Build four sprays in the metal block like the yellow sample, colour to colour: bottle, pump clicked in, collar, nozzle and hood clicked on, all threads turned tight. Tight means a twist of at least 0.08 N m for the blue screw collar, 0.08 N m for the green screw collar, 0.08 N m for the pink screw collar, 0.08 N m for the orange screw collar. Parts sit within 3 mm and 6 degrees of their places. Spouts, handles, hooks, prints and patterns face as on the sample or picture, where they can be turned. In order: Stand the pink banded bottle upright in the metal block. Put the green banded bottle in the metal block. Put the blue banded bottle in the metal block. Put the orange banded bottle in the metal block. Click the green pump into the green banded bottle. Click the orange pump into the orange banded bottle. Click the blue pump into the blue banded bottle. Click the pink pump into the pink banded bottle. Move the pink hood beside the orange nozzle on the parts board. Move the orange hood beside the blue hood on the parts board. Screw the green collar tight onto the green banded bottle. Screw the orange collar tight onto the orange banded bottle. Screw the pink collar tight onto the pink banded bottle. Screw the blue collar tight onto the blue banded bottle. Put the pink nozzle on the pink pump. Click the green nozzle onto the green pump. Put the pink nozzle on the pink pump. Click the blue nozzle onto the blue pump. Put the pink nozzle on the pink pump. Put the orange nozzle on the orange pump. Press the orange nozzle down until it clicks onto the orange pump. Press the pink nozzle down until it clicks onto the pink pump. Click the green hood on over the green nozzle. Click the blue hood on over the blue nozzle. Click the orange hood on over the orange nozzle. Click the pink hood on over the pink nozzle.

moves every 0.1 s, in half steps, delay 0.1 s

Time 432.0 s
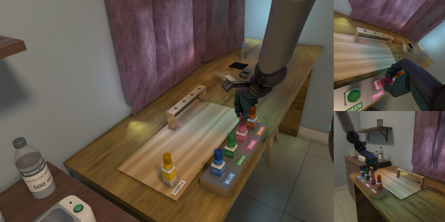C532 R552623429501600500488500599017t515530624i524562625m506563626r489543556l478542551e554492362

hold
Rt500509498i499496499m500494498
Rt500503499i500499499m500498499
R503500499499498502500t500499500i500501500m500501500
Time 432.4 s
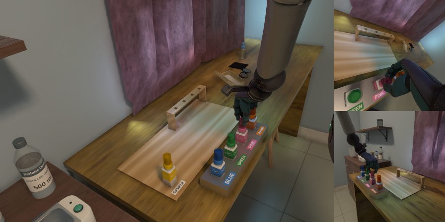C532 R552626429501600500488500599018t515530624i524562625m506563626r489543556l478542551e551495365

R504492500t500497500i500503500m500503500
R504482500t500495500i500505500m500505500
R504474500t500495500i500506500m500506499r500500503l500499504
R504472500t500497500i500504500m500504499r500499504l500499503
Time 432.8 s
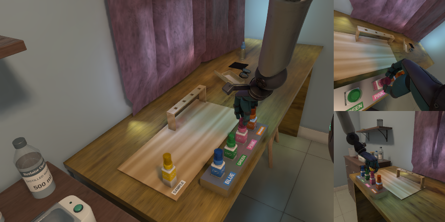C532 R552624429500600500487500599026t515526625i524566625m506567626r489543556l478542551e552493365

Rm500501499r500498507l501498506
Rt500507500i500495500m500495500r501498508l501498506
R502496501502498501500t500506500i500495500
R502498501t500506500i500495500m500495500r500500503
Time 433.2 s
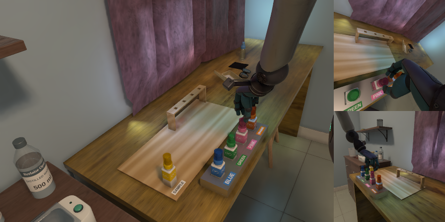C532 R552621429500600500487500599025t515527625i524567625m506567625r490540564l478539558e555491363

Rt500505500i500495500m500495500
R504498501500498500500t500504500i500495500m500495500
Rt500505500i500495500m500495500
Rt500505500i500495500m500495500
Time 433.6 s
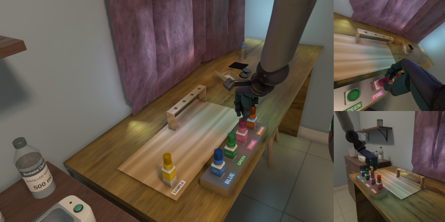C532 R552621429500600500486500599013t515533625i524560625m506561625r490540566l479539559e555491363

R502502501t500505500i500495500m500495500
R502506501499502502500t500505500i500495500m500495500
R502516501t500505500i500494500m500495500
R504524501t500505500i500495500m500495500
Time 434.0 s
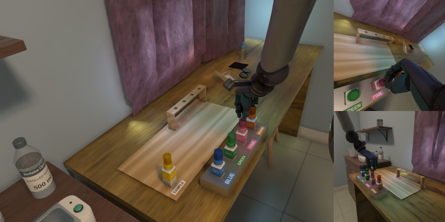C532 R552622429499600500486500599001t515539625i524555626m506555625r490540566l479539559e555491364

R504526500500502500500t500503499i499498499m500498499
R503530499t501509497i499497498m500499499r500500498l500501499
R503528499t502510496r500500497l501500497
Rt502511496i498495498m500499500
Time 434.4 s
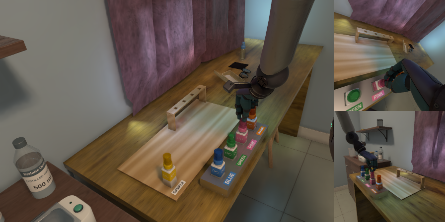C532 R552623429499600500487499599000t514539625i524554626m506550623r490540565l478539559e553492365

R502516501i498494498r500500497l501501497
R503506499t503512496r500500497l501501497
R503496499
R504490500i498493497r500500497l500500498
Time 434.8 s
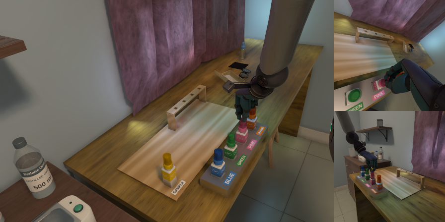C532 R552623429499600500487500599000t513540624i524555626m506550623r490540561l479540555e553492365

R504488501
R504492501500502500500t502509497l500500498
Rt501501499i500502500m500503500r500500501l501500500
R502500501500500500500t500489501i501512501m500512501r500501503l500500502
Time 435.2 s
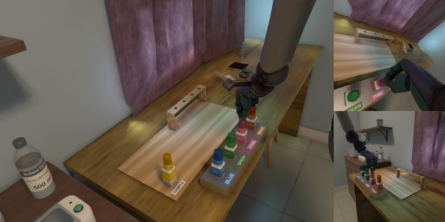C532 R552622429500600500488500599000t515543623i523551624m506551624r490540559l479540553e555491363

R502508501t500481501i501518501m500518501r500500504l500499506
R502516501t500481501m500516501
R502522501i500510500r500500502
R503524499r500500502l500500502
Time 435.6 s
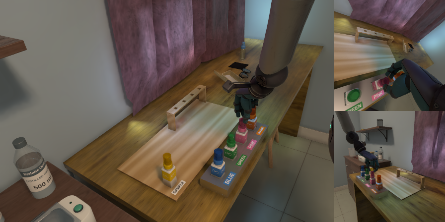C532 R552623429500600500488500599028t515526624i524568625m506569625r490540563l478539558e554492364

R504518500r500500502
Rr500500502
hold
Rt500504500i500496500m500495500
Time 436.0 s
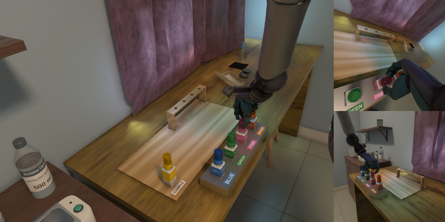C532 R552626429500600500488500599033t515523624i524571625m506571625r490540565l478539560e551495366

hold
Ri500496500
Rt500503500i500495500m500495500
Rt500503500m500495500
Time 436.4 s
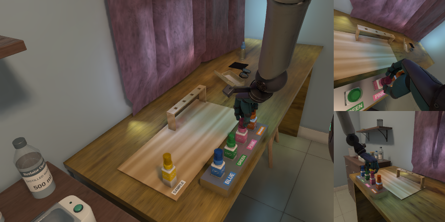C532 R552626429500600500488500599025t515527624i524567625m506566625r490540566l478539560e551495367

Ri500495500
Rt500498500i500495500m500495500
Rt500499500i500499500m500499500
Rt500505499i499499499m500498499l501500499
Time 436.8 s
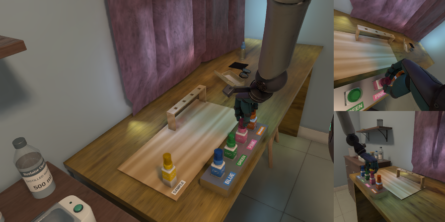C532 R552626429500600500488500599020t515526624i524562626m506561626r490540566l478539560e551495367

Rt501512498i499499499m500498499r500500497l501500497
Rt501514497i499497499m500496498
R502496501t501511497i499495499
R502494501i499493498m500494497r500500497l501500497
